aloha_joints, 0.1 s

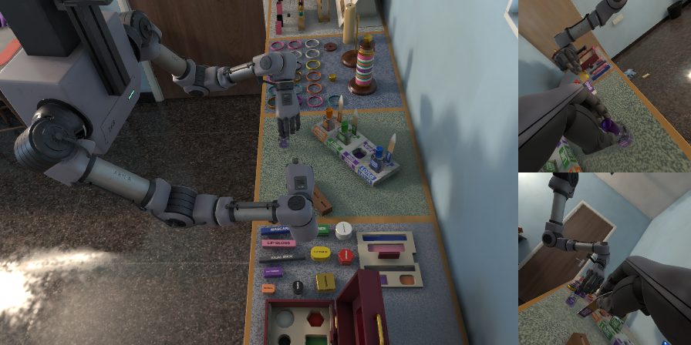R joints 35 -9 63 81 -99 -82, 514 61 129, -17 75 -64, -15 62 77, 0, tips 15 42 124, 21 53 125, 5 53 125, -12 43 56, -28 41 51. L joints 10 27 110 68 -96 -56, 444 276 82, 2 -6 -100, -23 97 -7, 19, tips 15 -29 124, 22 -66 126, 5 -60 125, -12 -57 122, -30 -57 110. Torso joints 461. Base. Camera 690 -709 1083, -22 60 -77, 97 22 -11
[0.167, 0.478, 1.915, 1.180, -1.682, -0.971, 0.20, 0.015, -0.029, 0.124, 0.022, -0.066, 0.126, 0.005, -0.060, 0.125, -0.012, -0.057, 0.122, -0.030, -0.057, 0.110, 0.610, -0.152, 1.098, 1.417, -1.736, -1.437, 0.00, 0.015, 0.042, 0.124, 0.021, 0.053, 0.125, 0.005, 0.053, 0.125, -0.012, 0.043, 0.056, -0.028, 0.041, 0.051, 0.461, 0.000, 0.000, 0.000]

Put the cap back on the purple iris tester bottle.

[0.172, 0.487, 1.928, 1.191, -1.688, -0.955, 0.36, 0.015, -0.023, 0.124, 0.023, -0.072, 0.125, 0.005, -0.071, 0.125, -0.013, -0.070, 0.122, -0.032, -0.068, 0.110, 0.610, -0.152, 1.097, 1.417, -1.736, -1.437, 0.00, 0.017, 0.056, 0.119, 0.020, 0.044, 0.123, 0.005, 0.048, 0.122, -0.012, 0.043, 0.056, -0.028, 0.041, 0.051, 0.461, 0.000, 0.000, 0.000]
